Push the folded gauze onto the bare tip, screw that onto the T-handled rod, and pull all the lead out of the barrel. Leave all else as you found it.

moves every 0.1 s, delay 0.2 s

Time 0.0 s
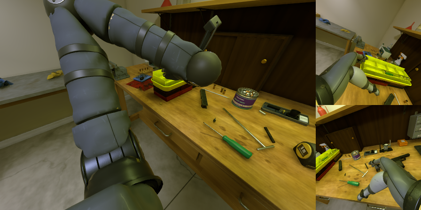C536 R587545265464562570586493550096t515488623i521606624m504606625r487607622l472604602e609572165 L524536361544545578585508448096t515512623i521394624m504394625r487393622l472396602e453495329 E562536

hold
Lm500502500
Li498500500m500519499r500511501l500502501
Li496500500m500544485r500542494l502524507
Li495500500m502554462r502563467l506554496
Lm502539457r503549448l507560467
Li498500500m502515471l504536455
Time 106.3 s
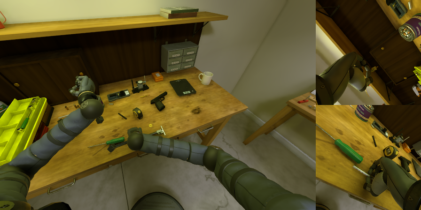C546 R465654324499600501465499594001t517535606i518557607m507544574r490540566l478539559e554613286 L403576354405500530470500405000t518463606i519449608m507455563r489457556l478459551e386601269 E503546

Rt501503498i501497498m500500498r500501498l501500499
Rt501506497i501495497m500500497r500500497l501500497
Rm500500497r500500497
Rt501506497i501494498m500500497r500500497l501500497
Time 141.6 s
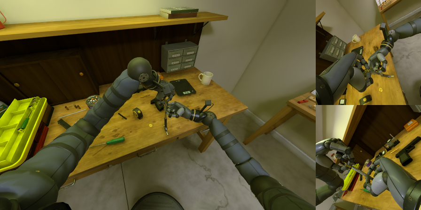C546 R508606339406500466466500594000t518536607i519555608m507545563r490543556l478541551e593619261 L509590339500600499424500435001t518466606i519443608m506455565r490458558l478459553e431593307 E503546

Lm500500504r500500503
Lt501502500l501500502
Li499499500m500500502r500500502
Li499500500m500500502l500500501
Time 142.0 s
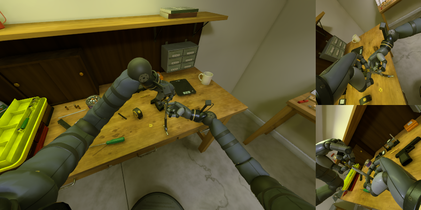C546 R508606340406500466466500594000t518536607i519555608m507545563r490543556l478541551e593619261 L509590339500600499424500435005t518468605i519439608m506456570r490458562l478460556e431593307 E503546

Lt501499500i500502500r500500502l500500501
Lt500496500i500506499
Lt500493499i501509498m500499501l500500501
Lt499493498i502509497
Lm500500501
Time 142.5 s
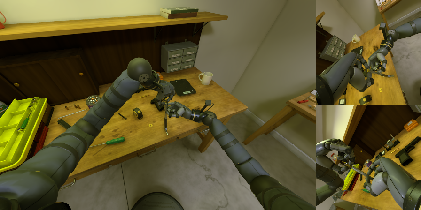C546 R508606339406500466466500594000t518536607i519555608m507545563r490543556l478541551e593619261 L509590339500600499424500435002t519466605i518442607m506456572r490458565l478460558e431593307 E503546

Lt498495498m500500501
Lr500500501
Lt498494498i502507497
Lt497493498m500500501l501500501
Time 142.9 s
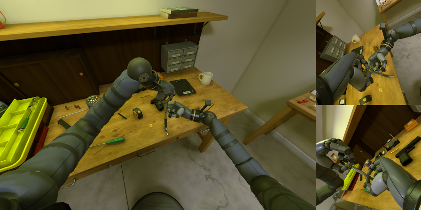C546 R508606339406500466466500594000t518536607i519555608m507545563r490543556l478541551e593619261 L509590339500600500424500435000t518465606i520443608m506456573r490458565l478460558e431593307 E503546

Li502508497
Lt498493498
Lt499493497
Lt498499500i502501500
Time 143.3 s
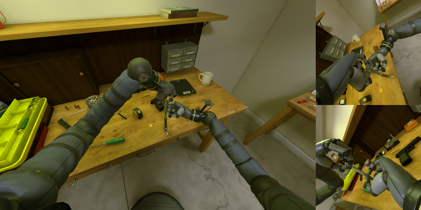C546 R508606340406500466466500594000t518536607i519555608m507545563r490543556l478541551e593619261 L509590339500600500424500435000t513463606i524445608m506456574r490458566l479460559e431593307 E503546

Lt497501500i503499500
Lt496502500i504496500
Lt498502499
Lt503503499i498496499
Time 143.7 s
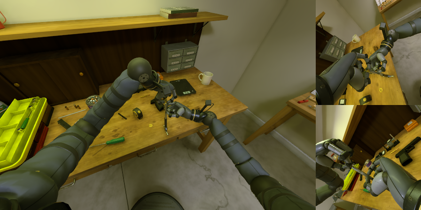C546 R508606340406500466466500594000t518536607i519555608m507545563r490543556l478541551e593619261 L509590339500600500424500435000t510463606i526446608m506456574r490458566l479460559e431593307 E503546

Lt507503500i493496500
Lt509503500i491497500
Lt507501500i493499500
Lt504498499i497503499
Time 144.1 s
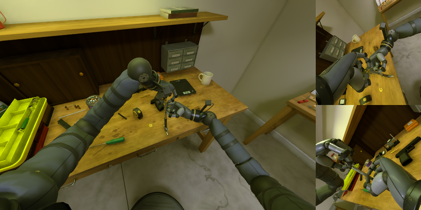C546 R508606339406500465465500594000t518536607i519555608m507545563r490543556l478541551e593619261 L509590339500600499424500435004t513467606i523440608m506456574r490458566l479460559e431593307 E503546

Lt501495499i500507498
Lt500493499i501509498
Lt499494499i501507498
hold
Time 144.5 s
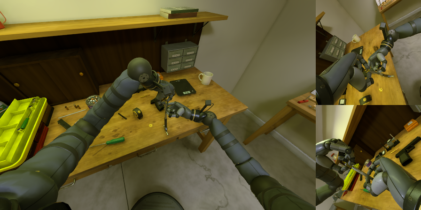C546 R508606339406500465465500594000t518536607i519555608m507545563r490543556l478541551e593619261 L509590339500600499424500435001t519465605i519442607m506456574r490458566l479460559e431593307 E503546

Lt498494498i502507497
hold
Lt497494497i503507497
Lt497493497i502508497
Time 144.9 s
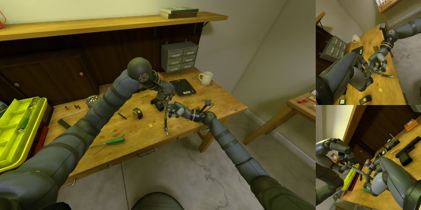C546 R508606339406500466466500594000t518536607i519555608m507545563r490543556l478541551e593619261 L509590339500600500424500435000t517464606i519443608m506456574r490458566l479460559e431593307 E503546

Li502508497
Lt499492497
hold
Lt498500500i502499500
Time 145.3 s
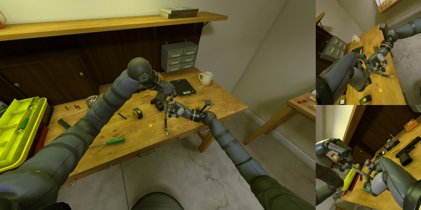C546 R508606340406500466466500594000t518536607i519555608m507545563r490543556l478541551e593619261 L509590339500600500424500435000t512464606i524446608m506456574r490458566l479460559e431593307 E503546

Lt496502500i503496500
Lt497503500
Rt499506497 Lt501503499i501496500
Lt506503499i496496500
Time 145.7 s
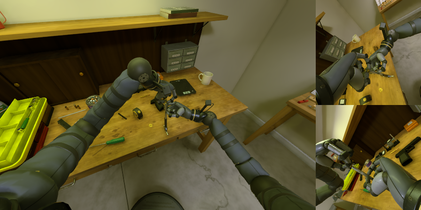C546 R508606340406500465465500594000t518536607i519555608m507545563r490543556l478541551e593619261 L509590339500600499424500435000t508464606i527444608m506456574r490458566l479460559e431593307 E503546

Lt509503500i492496500
Lt509502500i492497500
L500500500t505499500i495502500
Lt502496499i499506499
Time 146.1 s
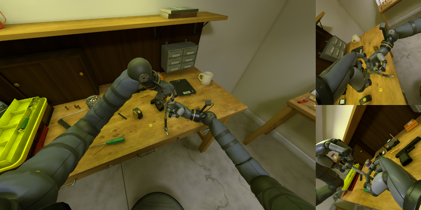C546 R508606339406500466466500594000t518536607i519555608m507545563r490543556l478541551e593619261 L509590339500600499424500435005t516467605i521439608m506456574r490458566l479460559e431593307 E503546

Lt500493499i501509498
Lt499494498i501508497
hold
Lt498495498i502507497
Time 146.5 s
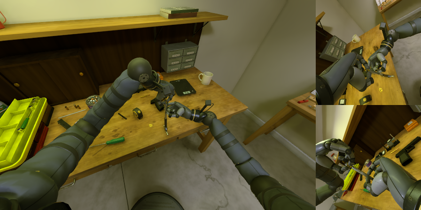C546 R508606339406500466466500594000t518536607i519555608m507545563r490543556l478541551e593619261 L509590339500600500424500435000t519465605i519443608m506456574r490458566l479460559e431593307 E503546

Lt498494498
Lt497494498i502507497
Li502507497
Lt498493498
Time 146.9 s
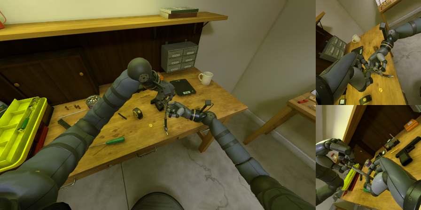C546 R508606339406500466466500594000t518536607i519555608m507545563r490543556l478541551e593619261 L509590339500600500424500435000t517464606i520443609m506456574r490458566l479460559e431593307 E503546

Li501508496
Lt499492497i501507496
Lt497499500i503502499
Lt496502500i503498499
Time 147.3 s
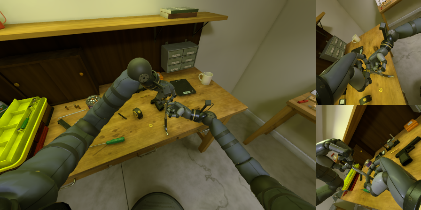C546 R508606340406500466466500594000t518536607i519555607m507545563r490543556l478541551e593619261 L509590339500600500424500435000t513463606i524445608m506456574r490458566l479460559e431593307 E503546

Lt496503500i503496500
Lt498503500i501496500
Lt504503500i497496500
Lt509503500i493496500
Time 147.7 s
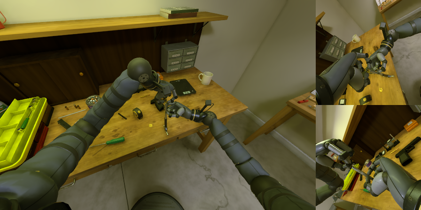C546 R508606340406500466466500594000t518536607i519555607m507545563r490543556l478541551e594619261 L509590339500600499424500435000t509464606i527444607m506456574r490458566l479460559e431593307 E503546

Lt510502500i492497500
Lt506500500i494500500
Lt503497499i498504499
Lt501494498i500508498
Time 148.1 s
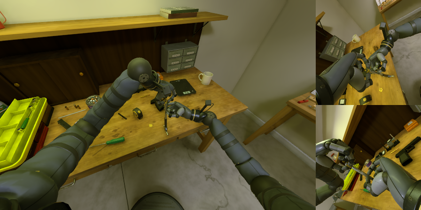C546 R508606339406500466466500594000t518536607i519555607m507545563r490543556l478541551e593619261 L509590339500600499424500435005t518468606i520439608m506456574r490458566l479460559e431593307 E503546

Lt500493498i501508498
Lt499495499i501507498
Lt498495498
Lt498494498i502507497
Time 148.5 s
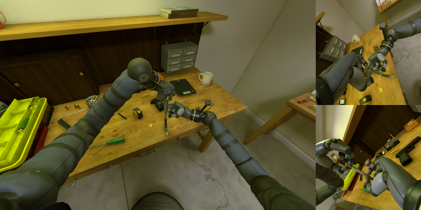C546 R508606339406500465465500594000t518536607i519555607m507545563r490543556l478541551e594619261 L509590339500600500424500435000t519465606i519443608m506456574r490458566l479460559e431593307 E503546

Lt497494497
Li502507496
Lt498493497i502507497
Lt498493498i502508497
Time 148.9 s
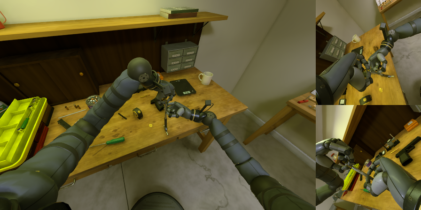C546 R508606339406500466466500594000t518536607i519555607m507545563r490543556l478541551e593619261 L509590339500600500424500435000t516464606i521443608m506456574r490458566l479460559e431593307 E503546

Lt499492497
hold
Rt500507497i501493496 Lt497501500i502499500
Lt496503500i503496500
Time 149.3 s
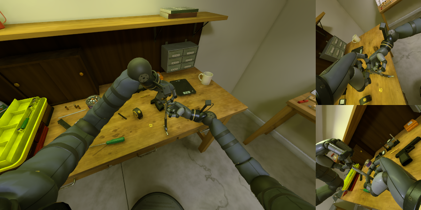C546 R508606340406500466466500594000t518536607i519555607m507545563r490543556l478541551e593619261 L509590339500600500424500435000t511462606i525447607m506456574r490458566l479460559e431593307 E503546

Li503495500
Lt501503500i499495501
Lt507503500i495495500
Lt510503500i491496500
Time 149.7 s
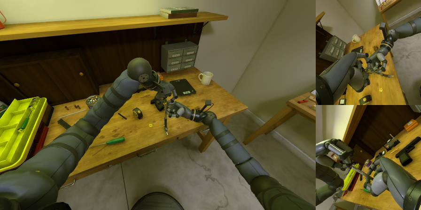C546 R508606339406500466466500594000t518536607i519555608m507545563r490543556l478541551e593619261 L509590339500600499424500435000t508465606i528443607m506456574r490458566l479460559e431593307 E503546

Lt508501500i492499500
Lt504499499i496503499
Lt502495499i500507499
Lt500493498i501509498
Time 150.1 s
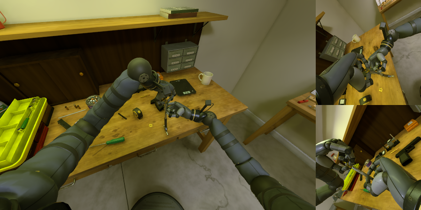C546 R508606339406500466466500594000t518536607i519555608m507545563r490543556l478541551e593619261 L509590339500600499424500435005t517468606i519438608m506456574r490458566l479460559e431593307 E503546

Lt499494499i501507498
Li501507497
Lt498494498i502507497
hold
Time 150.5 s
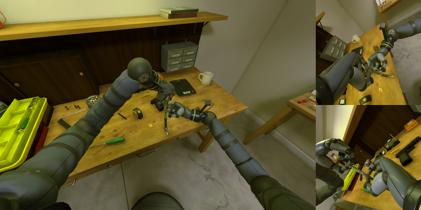C546 R508606339406500466466500594000t518536607i519555608m507545563r490543556l478541551e594619261 L509590339500600500424500435001t518465606i518443608m506456574r490458566l479460559e431593307 E503546

Lt498494497i503507496
Lt497493497
Li502508497
Lt499493497
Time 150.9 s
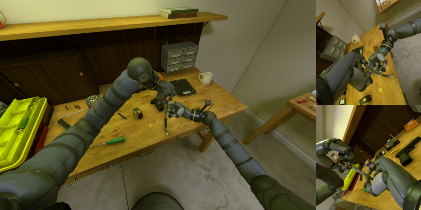C546 R508606339406500466466500594000t518536607i519555608m507545563r490543556l478541551e593619261 L509590339500600500424500435000t516464606i522443608m506456574r490458566l479460559e431593307 E503546

Lt500493497
Lt498499500i502500500
Lt496502500i503497500
Li503496500
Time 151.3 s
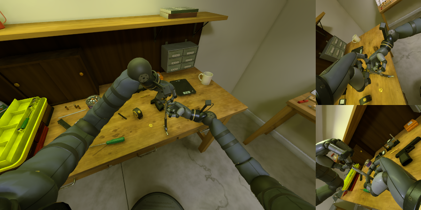C546 R508606340406500466466500594000t518536607i519555608m507545563r490543556l478541551e593619261 L509590339500600500424500435000t511463606i525446608m506456574r490458566l479460559e431593307 E503546

Lt500502500i501496500
Lt505503500i497496500
Lt509503500i493496500
Lt509503500i491497500
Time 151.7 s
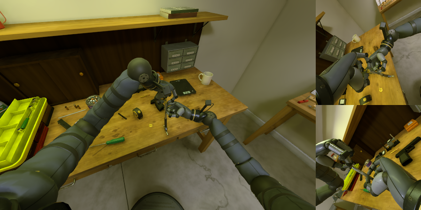C546 R508606339406500466466500594000t518536607i519555608m507545563r490543556l478541551e593619261 L509590339500600499424500435001t508465606i528443608m506456574r490458566l479460559e431593307 E503546

Lt506500500i495501500
Lt502497499i498505499
Lt501493498i501509498
Lt499493498i501508498
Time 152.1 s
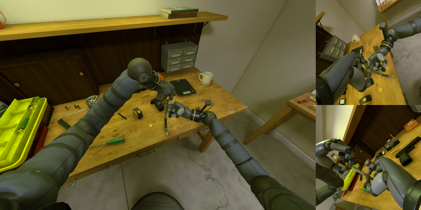C546 R508606339406500466466500594000t518536607i519555608m507545563r490543556l478541551e593619261 L509590339500600499424500435005t518468606i519439608m506456574r490458566l479460559e431593307 E503546

hold
Lt498494498
Lt498494498i502507497
Lt497494497
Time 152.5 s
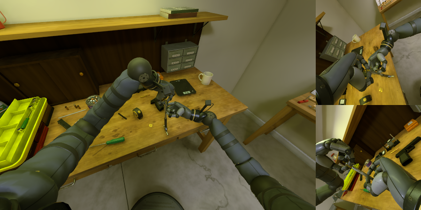C546 R508606339406500466466500594000t518536607i519555608m507545563r490543556l478541551e593619261 L509590339500600500424500435000t518465606i519443608m506456574r490458566l479460559e431593307 E503546

Li502508496
Lt498493497i502508496
Lt498492497
hold
